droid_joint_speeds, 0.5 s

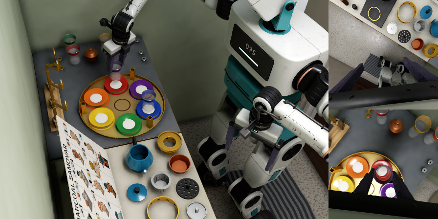R joints 91 74 -102 108 76 -83 109, 426 -440 119, 6 -19 -98, -96 -28 -1, 55. L joints 107 66 -87 136 108 -98 97, 300 240 258, 0 0 -100, 43 -90 0, 128. Torso joints 384. Base. Camera 957 722 1352, -36 -53 -76, -86 51 5

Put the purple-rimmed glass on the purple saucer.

[-0.04, 0.05, -0.06, 0.62, -0.12, -0.09, 0.58, 0.60, -0.01, 0.00, -0.01, 0.01, -0.02, 0.01, 0.00, 0.00, 0.006, 0.000, 0.000, 0.000]
